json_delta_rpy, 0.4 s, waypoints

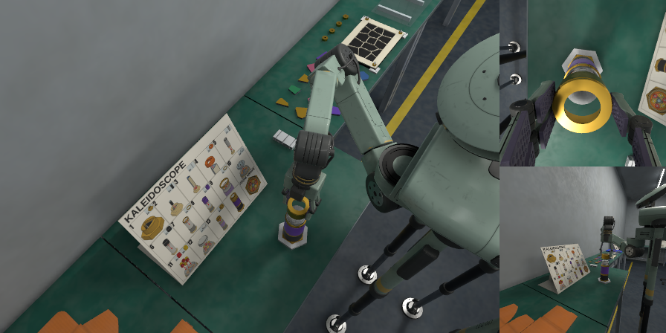R 403 178 211, 0 5 -100, 99 12 1, 58. Base. Camera 232 575 1088, 34 -40 -85, -80 -60 -3

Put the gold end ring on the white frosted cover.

{"arm": {"position": {"x": 0.1, "y": 0.2, "z": -5.3}, "rotation": {"roll": 0.3, "pitch": 0.2, "yaw": 0.0}, "grip": 0.43}, "base": {"forward": 0.1, "left": 0.0, "turn_left": 0.0}}
